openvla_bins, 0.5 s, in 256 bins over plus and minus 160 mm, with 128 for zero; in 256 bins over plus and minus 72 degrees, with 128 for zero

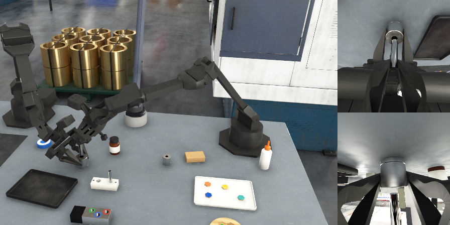R -300 164 1135, 76 64 3, 34 -44 83, 39. L -302 96 1100, -62 57 54, -33 44 -84, 12. Camera 724, 3 -88 -48

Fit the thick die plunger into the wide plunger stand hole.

128 128 128 128 128 128 112 145 132 113 132 106 116 8
